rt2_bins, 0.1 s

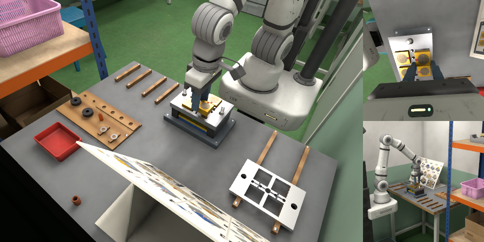R 424 -60 112, 0 0 -100, 100 0 0, 38. Camera 850 153 545, -57 -36 -74, -58 81 6

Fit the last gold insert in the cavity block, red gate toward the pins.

0 128 128 128 128 128 128 191
